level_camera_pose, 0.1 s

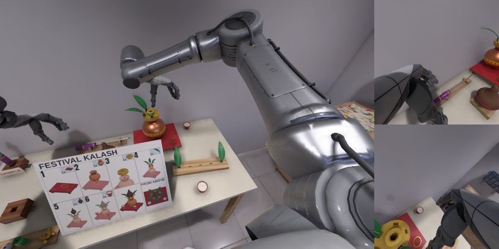R -111 373 588, 0 100 0, 79 0 62, 104, tips 9 -10 133, 25 111 135, 6 112 135, -11 112 132. L -589 472 455, 38 92 -5, 7 -8 -99, 79, tips 11 -3 134, 25 -98 136, 6 -99 135, -12 -99 131. Base. Head -26 42. Camera 1398, 0 67 74, 100 0 0
R472593397500600500579500562104t500500500i500500500m500500500r500500500 L353618364538592495507492401079t500500500i500500500m500500500r500500500 B500500500 E500500

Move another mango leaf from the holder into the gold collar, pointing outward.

R463592395501600499579500562104i501500500 L352618364539592495507492401079 E501500
